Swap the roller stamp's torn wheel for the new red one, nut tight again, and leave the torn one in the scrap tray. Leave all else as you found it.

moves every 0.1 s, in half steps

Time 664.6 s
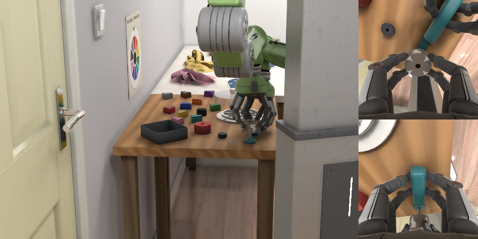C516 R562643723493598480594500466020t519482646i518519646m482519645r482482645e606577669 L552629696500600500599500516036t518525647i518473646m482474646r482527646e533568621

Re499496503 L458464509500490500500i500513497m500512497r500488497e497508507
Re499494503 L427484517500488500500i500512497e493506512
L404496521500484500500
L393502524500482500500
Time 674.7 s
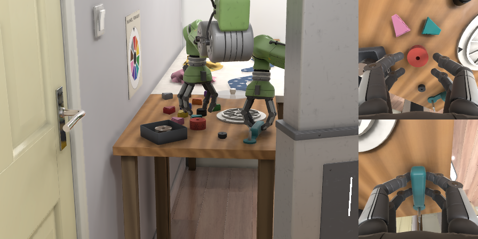C516 R562643723493598480594500466020t519482646i518519646m482519645r482482645e606578669 L513631737500600500590500544056t519536647i518464647m482464647r482536647e524561660

L501528497
L499538498
L500538500t500494500i500506500m500506500r500494500
L502528499t500488500i500511500m500511500r500489500
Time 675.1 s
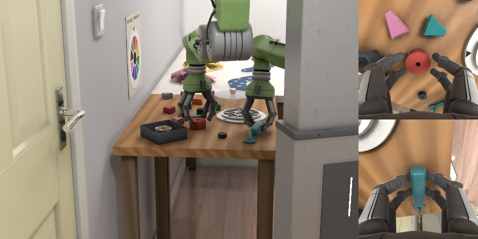C516 R562643723493598480594500466020t519482646i518519646m482519645r482482645e606578669 L513638737500600500590500544054t519535647i518465647m482465647r482535647e524563661

L502516496t500496499i500505499m500505499r500495499
L501504497t500493498i500511497m500511497r500489497
Lt500490497i500515496m500515496r500485496
hold
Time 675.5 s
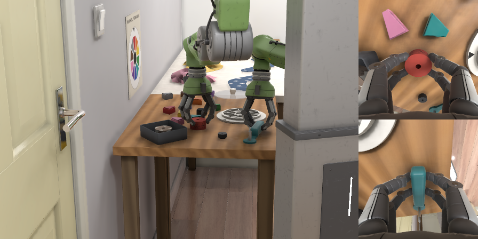C516 R562643723493598480594500466020t519482646i518519646m482519645r482482645e606578669 L513641737500600500590500544036t519527646i518475646m482473646r482527646e524564661

L502492499m500514497
L502480499
L502462496
L503446491500504500500
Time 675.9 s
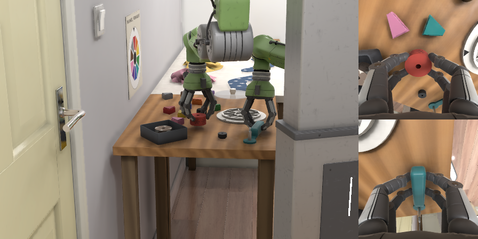C516 R562643723493598480594500466020t519482646i518519646m482519645r482482645e606578669 L513635737500600500590500544035t519526646i518475646m482473646r482526646e524563661

L515444476500508500500
L531456450500510500500
L546474428499510498500
Ri501454470m501453466r501546467 L554486415499512498500
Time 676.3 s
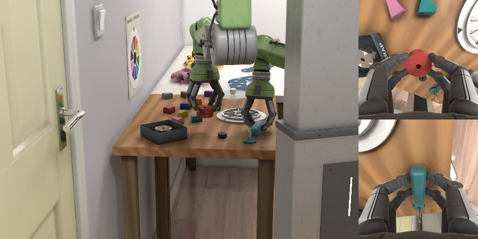C516 R562643723493598480594500466020t519482646i518519646m482519645r482482645e606578669 L520627726500600501593499537035t519526646i518475646m482473646r482526646e527561650

L562492413497512499500e523520419
L567494414498512501500
L576496420497512499500
L581496426497512499500
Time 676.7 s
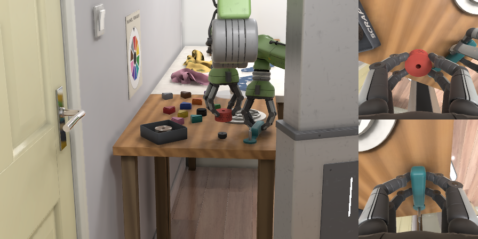C516 R562643723493598480594500466020t519482646i518519646m482519645r482482645e606578669 L535626709500600501596500529035t519526646i518475646m482473646r482526646e531564632

L582498433497512499500
L582498440499512498500
L572500449499510498500
L550500464497508499500
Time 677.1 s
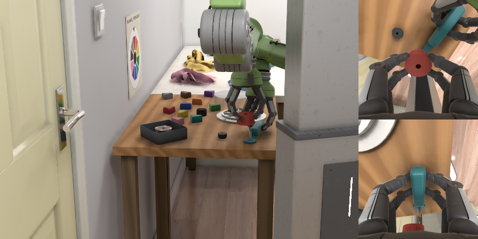C516 R562643723493598480594500466020t519482646i518519646m482519645r482482645e606578669 L550625697500600501598500521035t519526646i518475646m482473646r482526646e533564622

L530500480
L512500492499502498500
hold
L501500497
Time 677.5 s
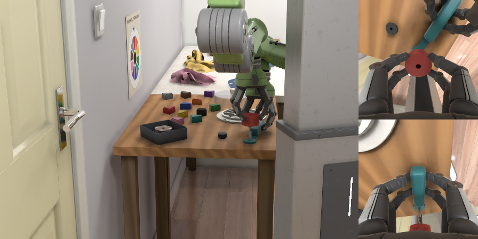C516 R562643723493598480594500466020t519482646i518519646m482519645r482482645e606578669 L552626696500600500598500519035t519526646i518475646m482473646r482526646e533565621

hold
hold
L501506497
L501514497
L500520500
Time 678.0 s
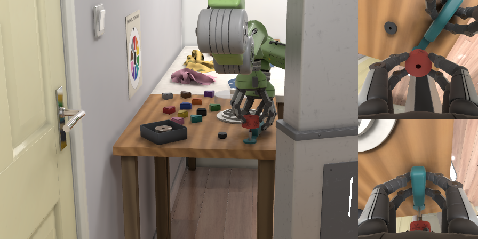C516 R562643723493598480594500466020t519482646i518519646m482519645r482482645e606578669 L552628696500600500598500520035t519526646i518475646m482473646r482526646e533565621

L500522500
L501520497
L501520497
L501526497
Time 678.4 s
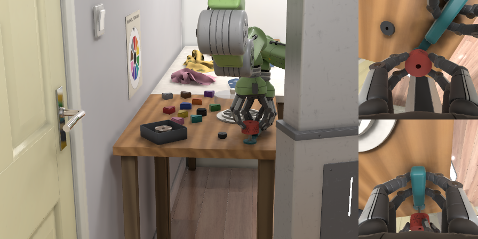C516 R562643723493598480594500466020t518482646i518519646m482519645r482482645e606578669 L552632696500600500598500519035t519526646i518475646m482473646r482526646e533567621

L501532497
L501530497
L502524499t500494498i500508498m500510497r500490497
L502514499t500498499i500503499m500504499r500497499
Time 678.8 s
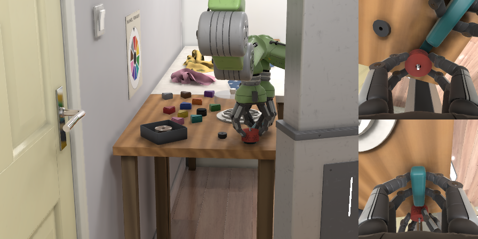C516 R562643723493598480594500466020t518482646i518519646m482519645r482482645e606578669 L552639696500600500598500519035t519526646i518475646m482473646r482526646e533570621

Lt500501500i500499500m500499500r500501500
Lt500501500i500499500m500499500r500501500
Lt500502500i500498500m500498500r500502500
Lt500502500i500498500m500498500r500502500
Lt500505500i500494500m500495500r500505500
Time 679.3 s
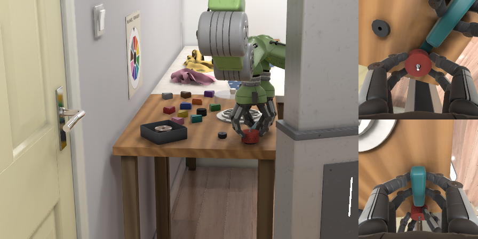C516 R562643723493598481594500466020t519482646i518519646m482519645r482482645e606578669 L552639696500600500598500519041t519529646i518472646m482471646r482529646e533570621

Li500494500
hold
Lr500502500
L499496498
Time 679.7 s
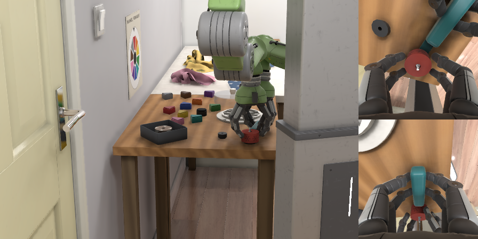C516 R562643723493598480594500466020t519482646i518519646m482519645r482482645e606578669 L552639696500600500598500519050t519533646i518467646m482467646r482533646e533570621

L501486497t499501501i500499501
L501472497
L496460501
L488456508500502500500t500497500i500503500m500502501r500498501
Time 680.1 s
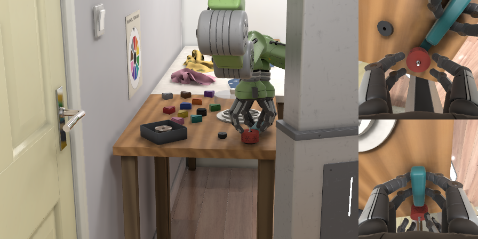C516 R562643723493598480594500466020t519482646i518519646m482519645r482482645e606578669 L552635696500600500598500519052t518534647i518466647m482467646r482533646e533568621

L466472521t500494500i500505500m500504501r500496501
L443490533500502500500i500505500m500505500r500495500
L427502542500504500500t500494500i500505500m500506500r500495500
L424504544t500499500i500502500m500502500r500498500
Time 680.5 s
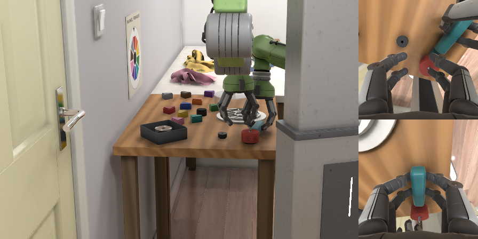C516 R562643723493598481594500466020t519482646i518519646m482519645r482482645e606578669 L541631702501600500598499517041t518528647i518471647m482471647r482529647e532567626

L440504536501502502500t500495499i500506499m500506499r500494499
L461502521t500498500i500503500m500502500r500498500
L482500509t500496499i500504499m500504499r500496499
Lt500501500i500501500m500500501r500499500
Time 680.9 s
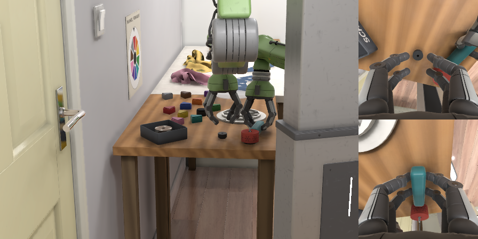C516 R562643723493598480594500466020t519482646i518519646m482519645r482482645e606578669 L532632708501600500599499516033t518524646i518475646m482475646r482525646e531568631

Lm500500501
Li500499500m500499500
L502502499t500498500i500502500m500503499r500498500
L502514499t500496500i500504500m500505499r500496500
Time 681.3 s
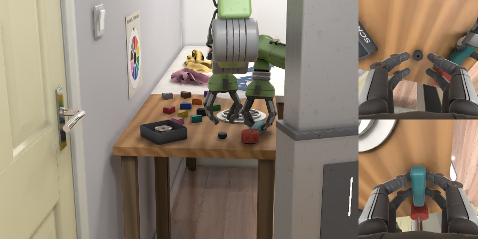C516 R562643723493598481594500466020t519482646i518519646m482519645r482482645e606578669 L532632708500600500599500516033t518525646i518476646m482476647r482524646e531568631

L501528497t500496500m500504500r500496500
L501544497i500503499m500504499r500497499
L501552497t500494499i500509498m500509498r500491498
L501542497t500496500i500504500m500504500r500496500
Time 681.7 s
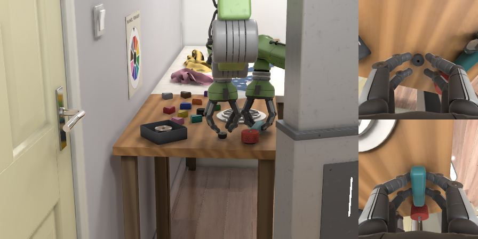C516 R562643723493598481594500466020t519482646i518519646m482519645r482482645e606578669 L532640708500600500599500516023t518520646i518481645m482482645r482519645e531571631

L501526497501502502500t500496500i500502501m500502501r500498501
L502512499t500497501i500502502m500502502r500498502
L502502499500500500500t500496501i500503501m500503501r500497501
Lt500496500i500505500m500505500r500495500
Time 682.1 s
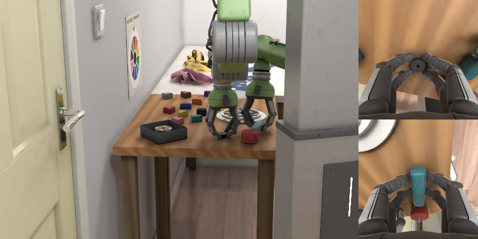C516 R562643723493598481594500466020t519482646i518519646m482519645r482482645e606578669 L532644708500600500599500516015t518515647i518484647m482485647r482516647e531572632

Lt500494500i500506500m500506500r500494500
Lt500494500i500506500m500506500r500495500
L501496497t500495500i500506500m500506500r500495500
L501484497t500500499i500507499m500501499r500494499
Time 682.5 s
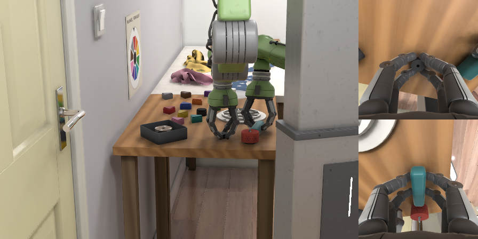C516 R562643723493598480594500466020t519482646i518519646m482519645r482482645e606578669 L532644708500600500599500516004t518509647i518489647m482490647r482511647e531572631

L502466499t500498499i500504499m500503499r500496499
L502444499t500494498i500507497m500508497r500493497
L508432494500498500500t500490497i500512495m500513495r500489495
L528442481500496500500t500489495i500515492m500516493r500485493
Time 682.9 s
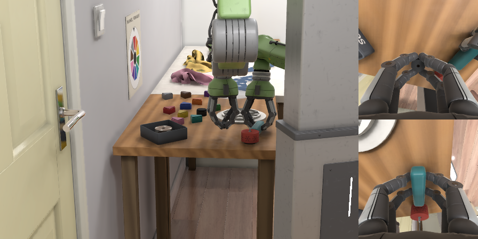C516 R562643723493598480594500466020t519482646i518519646m482519645r482482645e606578669 L532633708500600500599500517000t518507647i518492647m482493647r482508647e531568630

L553466464498496501500i500514493
L576486451498496501500
L585496448500496500500t500491496
L569500456499496498500
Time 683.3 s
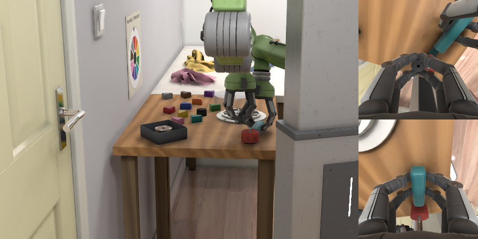C516 R562643723493598480594500466020t519482646i518519646m482519645r482482645e606578669 L546629699499600500598501520000t519506646i518493646m482494646r482507646e533565623

L545500470
L522500485499498498500
L507500496
hold
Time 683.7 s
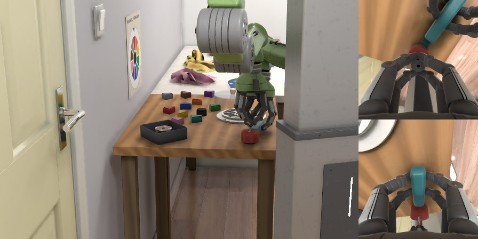C516 R562643723493598480594500466020t519482646i518519646m482519645r482482645e606578669 L552629695500600500598500521000t519506646i518493646m482495646r482506646e533565621

hold
L501500497500496500500
L501504497500492500500
L499506498500492500500
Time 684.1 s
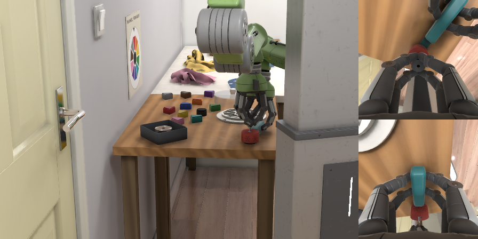C516 R562643723493598481594500466020t519482646i518519646m482519645r482482645e606578669 L552630695500600500597500524000t519506646i518493646m482495646r482506646e533565621

L499506498500492500500
L500506500
L501508497
Rt499532484i501454470m501453466r501546467 L501508497
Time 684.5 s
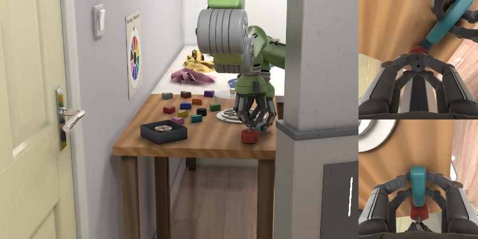C516 R562643723493598480594500466020t519482646i518519646m482519645r482482645e606578669 L552631695500600499596500527000t519506646i518493646m482495646r482506646e533565621

L501508497
L502506499
L502506499
Le501538497
